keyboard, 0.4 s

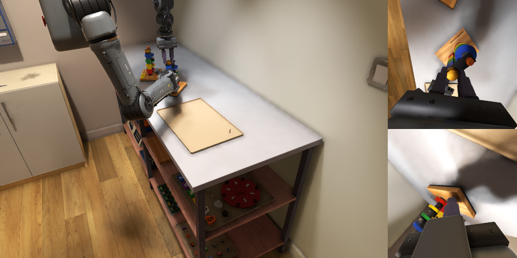R -132 645 1326, 4 66 75, -55 64 -54, 0. L -151 503 1377, 0 100 0, 95 0 33, 28. Base. Camera 686, -2 57 82, 100 3 0

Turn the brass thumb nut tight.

L> e47 x28
